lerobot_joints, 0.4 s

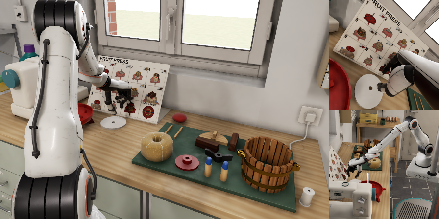R joints -53 32 93 -73 32 79, 570 541 77, 17 6 -98, 94 30 18, 22, tips 21 36 177, 22 96 178, 8 62 106, -14 57 94, -30 55 84. Torso joints 529. Base. Camera -46 -375 582, 65 63 -42, 71 -71 3
{"j1.pos": -53.1, "j2.pos": 32.3, "j3.pos": 93.3, "j4.pos": -73.0, "j5.pos": 32.2, "j6.pos": 79.3, "grip.pos": 16, "thumb_x.pos": 21.1, "thumb_y.pos": 36.1, "thumb_z.pos": 176.8, "index_x.pos": 21.8, "index_y.pos": 96.3, "index_z.pos": 177.8, "middle_x.pos": 8.5, "middle_y.pos": 62.1, "middle_z.pos": 105.6, "ring_x.pos": -14.2, "ring_y.pos": 56.6, "ring_z.pos": 93.7, "little_x.pos": -30.4, "little_y.pos": 55.2, "little_z.pos": 84.3, "t1.pos": 529.1, "forward.pos": 0.0, "left.pos": 0.0, "turn_left.pos": 0.0}

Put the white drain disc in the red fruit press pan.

{"j1.pos": -54.3, "j2.pos": 35.9, "j3.pos": 95.1, "j4.pos": -90.5, "j5.pos": 31.9, "j6.pos": 98.4, "grip.pos": 16, "thumb_x.pos": 21.1, "thumb_y.pos": 35.9, "thumb_z.pos": 176.8, "index_x.pos": 21.4, "index_y.pos": 96.8, "index_z.pos": 177.8, "middle_x.pos": 8.3, "middle_y.pos": 61.9, "middle_z.pos": 105.5, "ring_x.pos": -14.2, "ring_y.pos": 56.6, "ring_z.pos": 93.9, "little_x.pos": -30.0, "little_y.pos": 55.2, "little_z.pos": 84.4, "t1.pos": 529.2, "forward.pos": 0.0, "left.pos": -0.1, "turn_left.pos": 0.0}
